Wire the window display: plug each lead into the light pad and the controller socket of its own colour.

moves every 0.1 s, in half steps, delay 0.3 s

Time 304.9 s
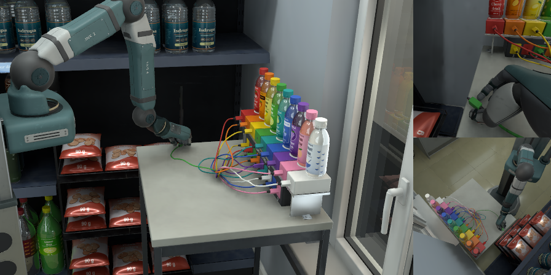C523 R478684671498578562600503499011t515528624i516565626m506544574e443557630

Ri500494500
Rt500503501i500494500
R498502501t500503501i500494500
Rt500504500
Rt500506498i501492497m500500499
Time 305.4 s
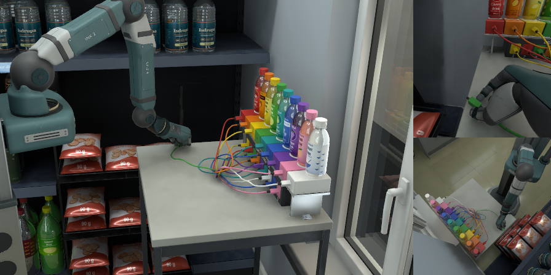C523 R478684671498578562600503499006t515532624i516561626m506544574e443557630

Rt501513495i502485494m500500497
R498500501t502519492i503480491
R501478497502504504500i503482492m500500497
R503450492504508509500t502517495i503484494m500500497
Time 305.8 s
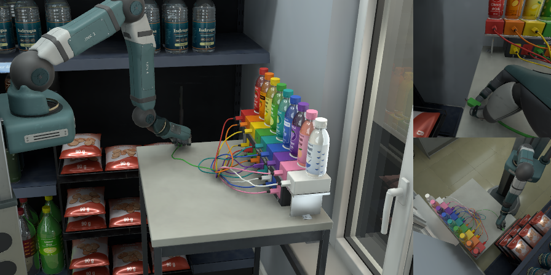C523 R478684671498578562600503499003t515533625i516558626m506544574e443557630

R503420483506516515500t502511497i502490496m500500497
R507406477510522517500t501509498i501491497m500500497
R515414469511526519500m500500497
R519432463512530521500m500500497
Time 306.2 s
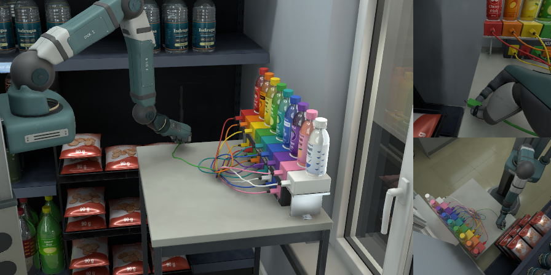C523 R478680670497578563600506496001t515534624i516556625m506544570e441552628

R523448459512532523500t502509497m500500497
R524458456512534521500m500500497
R526464456512534521500m500500497
R528468455511534519500
